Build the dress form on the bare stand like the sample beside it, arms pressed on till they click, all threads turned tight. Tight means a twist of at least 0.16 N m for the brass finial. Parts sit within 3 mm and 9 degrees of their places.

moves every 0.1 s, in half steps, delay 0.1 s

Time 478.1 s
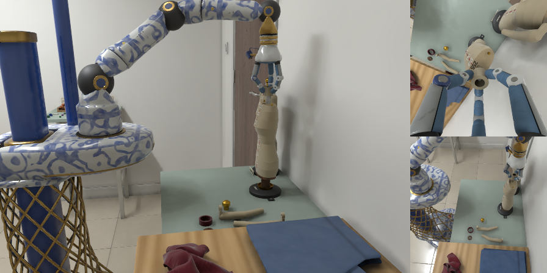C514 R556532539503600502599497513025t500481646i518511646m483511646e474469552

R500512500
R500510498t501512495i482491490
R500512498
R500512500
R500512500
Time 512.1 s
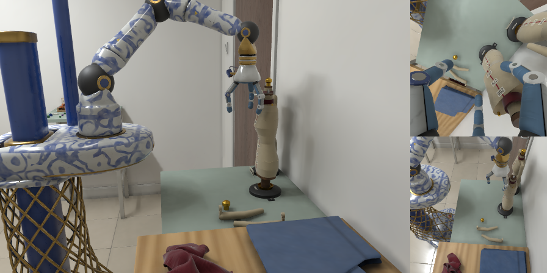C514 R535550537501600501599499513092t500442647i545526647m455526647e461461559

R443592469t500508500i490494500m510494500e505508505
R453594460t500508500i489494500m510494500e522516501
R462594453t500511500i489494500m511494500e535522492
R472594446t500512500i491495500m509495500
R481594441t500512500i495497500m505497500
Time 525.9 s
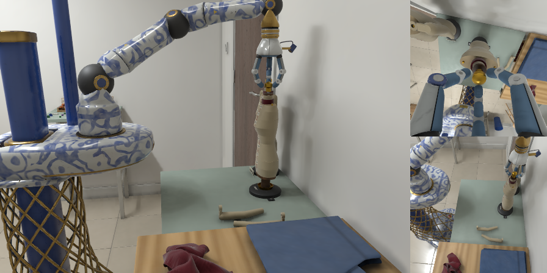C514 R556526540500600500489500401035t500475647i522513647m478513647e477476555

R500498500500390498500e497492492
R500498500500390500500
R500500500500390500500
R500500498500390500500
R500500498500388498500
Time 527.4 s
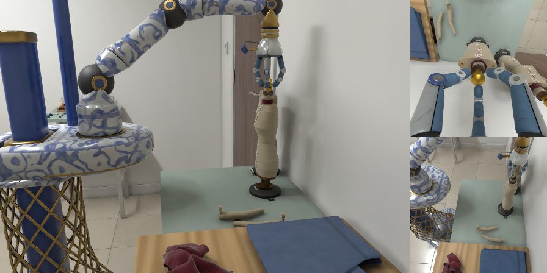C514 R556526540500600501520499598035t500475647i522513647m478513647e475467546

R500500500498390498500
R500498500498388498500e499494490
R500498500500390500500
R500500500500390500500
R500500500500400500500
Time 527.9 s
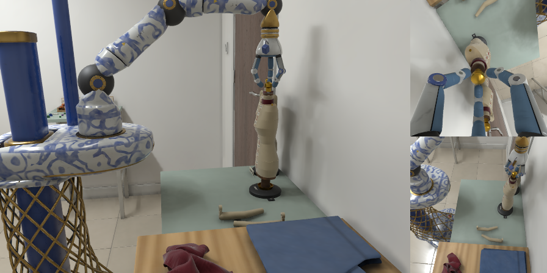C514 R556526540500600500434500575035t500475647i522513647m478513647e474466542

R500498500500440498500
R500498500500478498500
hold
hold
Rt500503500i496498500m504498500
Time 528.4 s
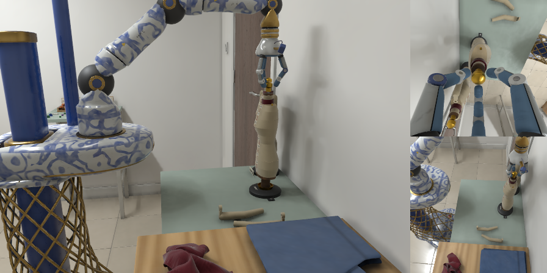C514 R556526540500600500404500527035t500475647i522513647m478513647e474465539

Rt500505500i495497500m506497500
Rt500505500i495497500
Rt500505500i495497499m506497499
Rt500501500i499499499m506497499
Rt500502499i497498499m503498499
Rt500511495i486492493m513492493
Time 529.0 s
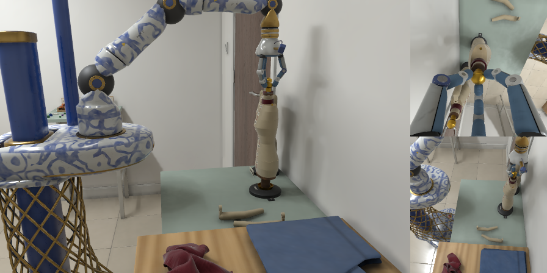C514 R556526540500600500404500527024t500479647i518510647m484510647e474465539

Rt500518492i477487487m521488487
R500500500500510500500t500517492m521488487
R500500500500550502500i479488487
R500500500500590502500e502508518
R500500500500606500500t500518491i478487486m522487486
R500500500500610500500t500520490i475485484m524485483
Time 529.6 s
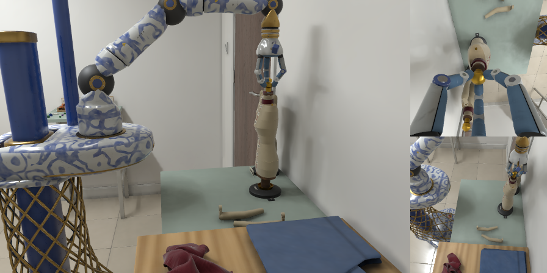C514 R556526540500600500419500558021t500481646i516509646m485509647e475466541

R500500500502612500500t500522488i473484481m527484480
R500500500500612502500i472484480m527483479e502512516
R498500500500610502500m527483480
R498500500500610500500
R498500500500610500500
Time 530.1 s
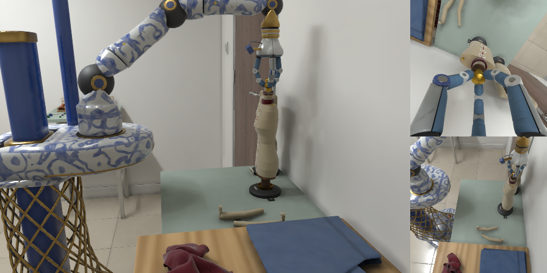C514 R556526540500600500506500600020t500481646i516509646m485509646e475467545

R498500500502610502500e504512517
R498500500502610502500
R498500500500612500500
R498500500500612500500
R498500500500610500500
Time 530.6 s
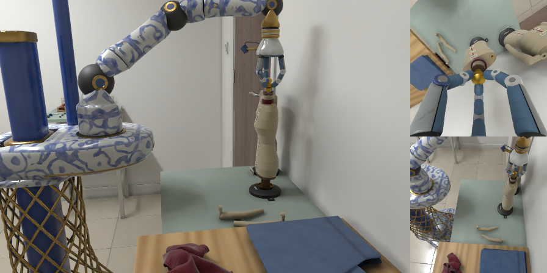C514 R556526540500600500588500547020t500481646i516509646m485509646e475470549

R498500502502610502500e504514515
R498500502502612502500
R498500502500610500500
R498500502500610500500
R500500502500610500500e504516513
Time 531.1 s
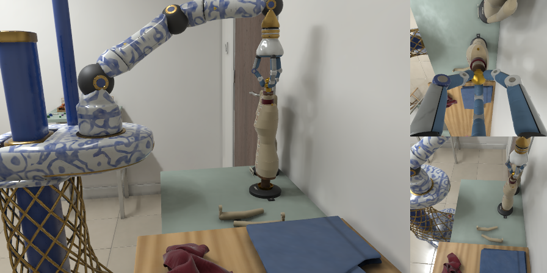C514 R556527540500600500587500450020t500482646i516509646m485509646e476472553

R500500502500612502500
R500500502500612500500
R500500500502610500500
R500500502502610500500e504512513
R500500502500610500500
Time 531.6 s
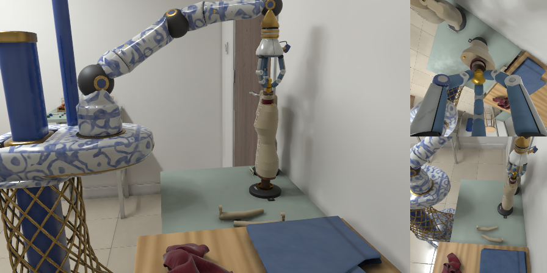C514 R556527540500600500503500400020t500482646i516509646m485509646e477475555

R500500502500612500500
R500500500500612502500t500522488i473482480
R500500500500610502500e507518507
R500500500500612500500
R500500500500612500500
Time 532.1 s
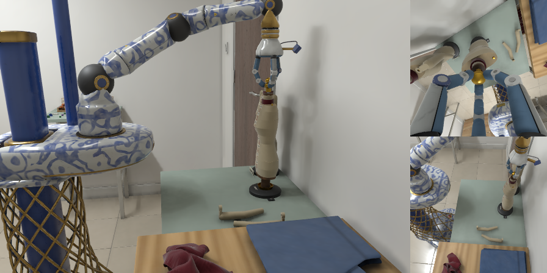C514 R556527540500600500417500445020t500481646i516509646m486509646e478479558

R500500500500600500500
R500500500500560500500
R500500500500522500500
hold
hold
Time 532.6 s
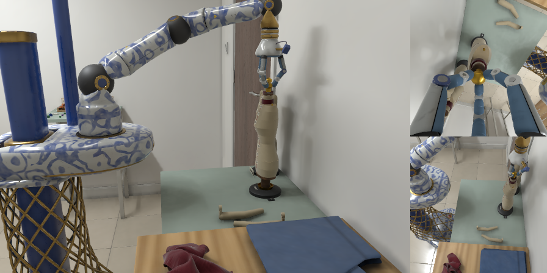C514 R556527540501600500400501509020t500481646i516509646m486509646e478480559

Rt500516492i479488488m519487488
Rt500505498i494496497m506496497
Rt500499500i501500500m499500500
Rt500499500i501500500m499501500
Rt500499500i501501500m499501500
Rt500498500i502501500m499501500
Rt500495500i504502500m495503500
Rt500495500i504502500m494503500
Rt500498500m496502500
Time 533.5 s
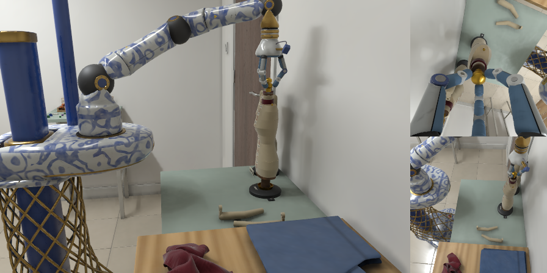C514 R556527540500600500400500509029t500477647i520511647m482511647e478480559

Ri501501500m498500500
R500500500500490500500
R500500498500450500500e502500496
R500500498500412500500
R500498500500394500500
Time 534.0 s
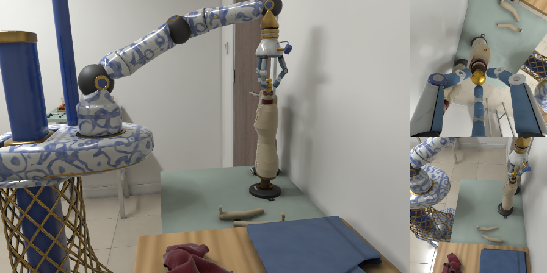C514 R556527540500600500400500494035t500475646i522513647m478513647e478480559

R500498500500390500500e497490494
R500498500500388498500
R500500500500388498500
R500500500500388500500
R500500500500390500500e499492492
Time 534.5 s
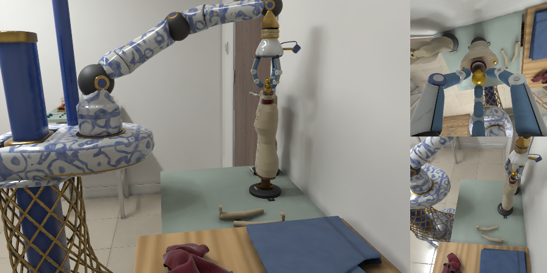C514 R556527540500600500451500413035t500475646i522513647m478513647e477477557

R500498500500390500500
R498498500500390498500
R500498500500388498500
R500500500500388500500e499492492
R500500500500390500500
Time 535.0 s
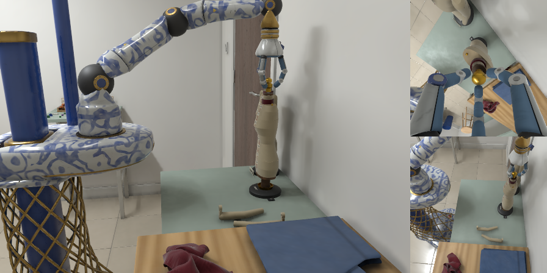C514 R556527540500600500549500413035t500475646i522513647m478513647e476474554

R500500500500390500500
R500498500500388500500
R500498500500390498500e497492490
R500500500500390498500
R498500500500390500500
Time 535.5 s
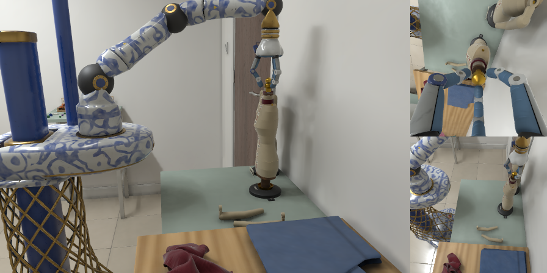C514 R556527540500600500600500495035t500475646i522513647m478513647e475471551

R498500500500388500500
R500500500500390500500
R500498500500390498500e499492490
R500498500500390498500
R500500500500390500500
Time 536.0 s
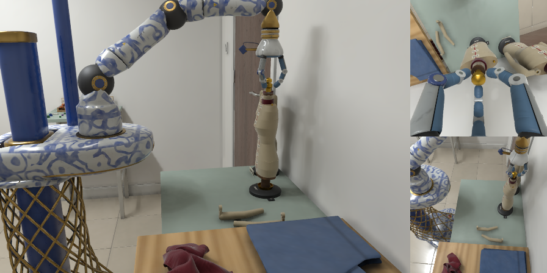C514 R556527540500600500565500576035t500475646i522513647m478513647e475469547

R500500498498390500500
R500500500498390498500
R500498502500390498500e497492490
R500498500500388500500
R500500498500388500500
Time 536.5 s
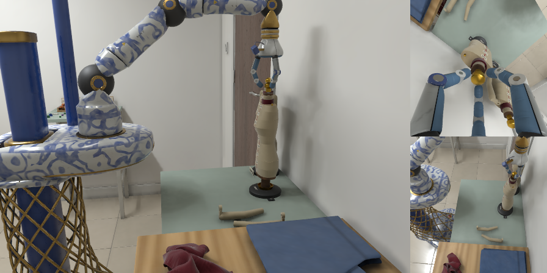C514 R556527540500600500460500591035t500475646i522513647m478513647e474466543

R500498500500388498500
R498498500500400498500
R500500500500440500500
R500500500500478500500
hold
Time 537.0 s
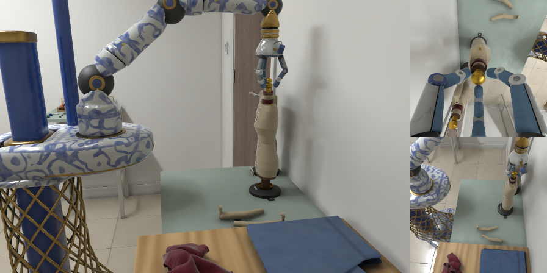C514 R556527540500600500404500528035t500475646i522513647m478513647e474465539

hold
Rt500503500i497498500m503498500
Rt500505500i495497500m505497500
hold
Rt500505500i495497500m505497500
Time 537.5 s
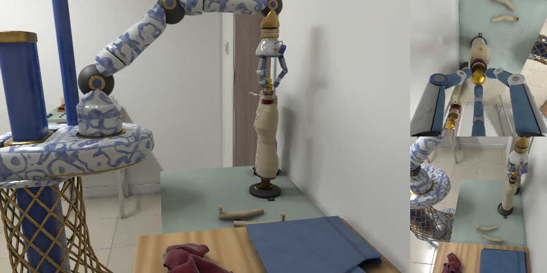C514 R556527540500600500404500526032t500476646i521512647m479512647e474465539

Rt500501500i495497500m505497500
Ri497499499m503499499
Rt500510495i487492492m513492492
Rt500520490i477487484m523487484
R500500500500510500500t500524487i472484479m528484479
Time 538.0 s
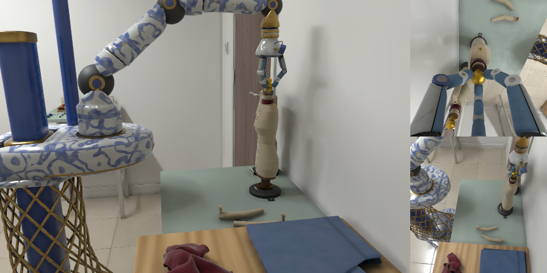C514 R556527540500600500404500526022t500480646i516509647m484509647e474465539

R500498500500550500500t500522488i472484481m528484481e500504514
R500498500500590500500m527484481
R498498500500608500500
R498498500500610502500i472485481
R498498500502610502500
